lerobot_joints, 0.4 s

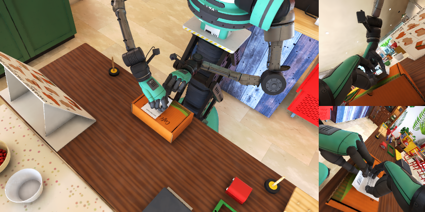R joints 89 25 -106 82 119 -43 -46, 476 39 975, -1 2 -100, 4 100 2, 29, tips 16 25 125, 23 69 126, 6 69 125, -10 40 66, -22 39 60. L joints 18 32 -71 118 114 77 -92, 426 41 991, 82 7 -57, -57 -3 -82, 15, tips 15 -31 125, 23 -61 125, 6 -61 125, -10 -40 66, -22 -39 60. Torso joints 360. Base. Camera 962 379 1750, -50 -34 -80, -63 78 6
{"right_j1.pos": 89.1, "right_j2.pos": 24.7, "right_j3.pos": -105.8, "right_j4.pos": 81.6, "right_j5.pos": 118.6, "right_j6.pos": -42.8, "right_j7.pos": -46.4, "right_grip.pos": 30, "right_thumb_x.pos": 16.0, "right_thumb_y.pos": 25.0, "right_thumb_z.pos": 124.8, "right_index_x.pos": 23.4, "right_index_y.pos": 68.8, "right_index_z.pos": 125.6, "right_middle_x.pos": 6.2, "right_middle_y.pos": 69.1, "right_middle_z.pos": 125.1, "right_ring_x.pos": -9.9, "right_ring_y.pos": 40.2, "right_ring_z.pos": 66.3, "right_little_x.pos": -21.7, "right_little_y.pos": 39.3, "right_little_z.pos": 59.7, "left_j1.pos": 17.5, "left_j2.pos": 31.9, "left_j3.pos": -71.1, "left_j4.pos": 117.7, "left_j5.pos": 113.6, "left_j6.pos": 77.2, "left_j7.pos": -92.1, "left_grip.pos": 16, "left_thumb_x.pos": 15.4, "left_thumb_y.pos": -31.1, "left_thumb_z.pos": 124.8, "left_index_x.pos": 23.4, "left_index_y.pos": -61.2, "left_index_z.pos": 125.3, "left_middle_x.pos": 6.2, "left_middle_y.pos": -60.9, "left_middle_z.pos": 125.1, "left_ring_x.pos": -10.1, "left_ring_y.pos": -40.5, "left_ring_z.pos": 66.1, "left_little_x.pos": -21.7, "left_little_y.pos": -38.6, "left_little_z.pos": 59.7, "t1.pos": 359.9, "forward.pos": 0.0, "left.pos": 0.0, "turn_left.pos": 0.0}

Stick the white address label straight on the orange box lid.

{"right_j1.pos": 88.0, "right_j2.pos": 24.7, "right_j3.pos": -105.7, "right_j4.pos": 81.1, "right_j5.pos": 118.8, "right_j6.pos": -42.3, "right_j7.pos": -47.5, "right_grip.pos": 30, "right_thumb_x.pos": 13.4, "right_thumb_y.pos": 25.4, "right_thumb_z.pos": 124.9, "right_index_x.pos": 23.4, "right_index_y.pos": 68.0, "right_index_z.pos": 125.2, "right_middle_x.pos": 6.3, "right_middle_y.pos": 68.8, "right_middle_z.pos": 126.0, "right_ring_x.pos": -10.7, "right_ring_y.pos": 40.3, "right_ring_z.pos": 66.1, "right_little_x.pos": -21.5, "right_little_y.pos": 39.4, "right_little_z.pos": 59.7, "left_j1.pos": 17.0, "left_j2.pos": 32.1, "left_j3.pos": -71.3, "left_j4.pos": 118.6, "left_j5.pos": 113.2, "left_j6.pos": 77.8, "left_j7.pos": -92.5, "left_grip.pos": 9, "left_thumb_x.pos": 15.3, "left_thumb_y.pos": -36.5, "left_thumb_z.pos": 123.8, "left_index_x.pos": 23.4, "left_index_y.pos": -61.3, "left_index_z.pos": 125.3, "left_middle_x.pos": 6.1, "left_middle_y.pos": -60.9, "left_middle_z.pos": 125.1, "left_ring_x.pos": -10.3, "left_ring_y.pos": -40.7, "left_ring_z.pos": 65.4, "left_little_x.pos": -20.9, "left_little_y.pos": -39.4, "left_little_z.pos": 58.9, "t1.pos": 359.7, "forward.pos": 0.0, "left.pos": -0.1, "turn_left.pos": 0.0}
